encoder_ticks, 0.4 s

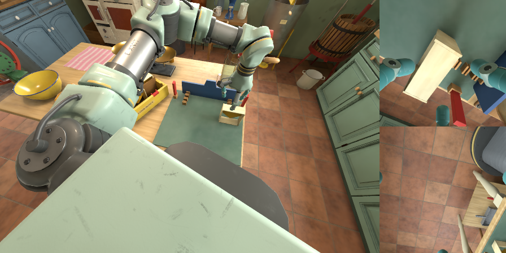R joints 128 88 -94 119 -145 165 52, 291 -461 1137, 0 0 -100, 0 100 0, 142, tips 0 -82 147, 71 41 147, -71 41 147. L joints 100 21 -107 90 -108 92 120, 527 83 962, 0 1 -100, 17 99 1, 73, tips 0 44 146, 39 -22 147, -39 -22 147. Torso joints 383. Base. Head 32 59. Camera 83 33 1401, 43 28 -86, 53 -85 0
3506,3044,981,3406,394,3925,2635,142,0,-82,147,71,41,147,-71,41,147,3189,2286,825,3073,823,3091,3412,73,0,44,146,39,-22,147,-39,-22,147,383,0,0,2048,2415,2721

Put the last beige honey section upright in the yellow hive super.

3506,3044,981,3407,395,3926,2636,142,0,-82,147,71,41,147,-71,41,147,3175,2251,829,3032,826,3083,3384,73,0,44,146,40,-23,147,-39,-22,147,383,0,0,2048,2415,2721
